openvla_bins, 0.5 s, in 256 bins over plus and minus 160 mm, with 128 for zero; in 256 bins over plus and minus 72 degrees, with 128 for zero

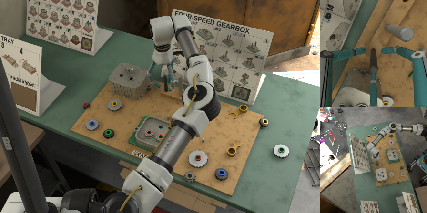R 23 -90 1501, 7 64 76, -46 70 -55, 42, tips 0 -27 200, 23 14 199, -24 14 199. Base. Camera 1157, -7 -64 -77

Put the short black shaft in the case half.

128 129 129 128 128 128 37 128 136 128 122 125 128 134 125 128 128 128 128
